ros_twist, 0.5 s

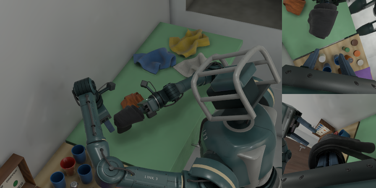R 461 19 940, 55 82 -15, 56 -50 -66, 4. L 482 113 999, -15 -21 -97, -82 58 1, 56. Base. Camera -222 990 2174, 39 -62 -68, -88 -46 -8

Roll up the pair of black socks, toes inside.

right_twist: {linear: {x: 0.025, y: 0.076, z: -0.058}, angular: {x: -0.17, y: 0.11, z: -0.08}}
right_gripper: {position: 0.000}
left_twist: {linear: {x: 0.000, y: 0.000, z: 0.000}, angular: {x: 0.00, y: 0.00, z: 0.00}}
left_gripper: {position: 0.056}
cmd_vel: {linear: {x: 0.000, y: 0.000}, angular: {z: 0.000}}
